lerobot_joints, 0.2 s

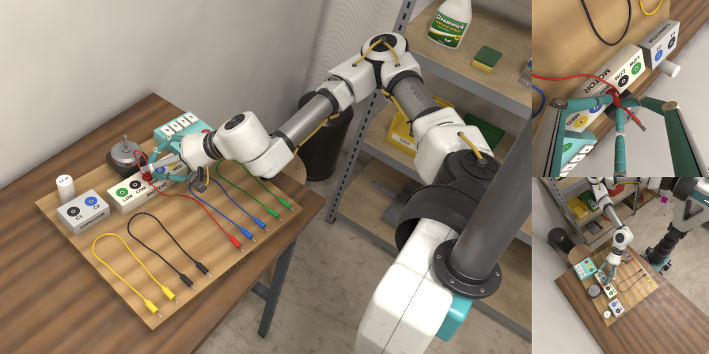R joints 91 49 -113 127 22 -59 86, 648 -86 912, 71 20 -68, 65 21 74, 12, tips 0 -21 199, 6 4 197, -7 3 197. Torso joints 319. Camera 64 488 1807, 30 -60 -74, -81 -57 13
{"j1.pos": 91.0, "j2.pos": 49.2, "j3.pos": -112.9, "j4.pos": 126.7, "j5.pos": 22.5, "j6.pos": -59.4, "j7.pos": 85.9, "grip.pos": 7, "thumb_x.pos": 0.0, "thumb_y.pos": -20.9, "thumb_z.pos": 199.1, "index_x.pos": 6.4, "index_y.pos": 3.9, "index_z.pos": 196.6, "middle_x.pos": -7.4, "middle_y.pos": 3.4, "middle_z.pos": 196.5, "t1.pos": 319.0}

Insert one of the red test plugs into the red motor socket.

{"j1.pos": 90.3, "j2.pos": 49.0, "j3.pos": -114.3, "j4.pos": 126.1, "j5.pos": 21.0, "j6.pos": -58.7, "j7.pos": 87.1, "grip.pos": 9, "thumb_x.pos": 0.0, "thumb_y.pos": -21.5, "thumb_z.pos": 199.1, "index_x.pos": -11.0, "index_y.pos": -3.2, "index_z.pos": 189.4, "middle_x.pos": 10.6, "middle_y.pos": -3.2, "middle_z.pos": 189.4, "t1.pos": 317.9}
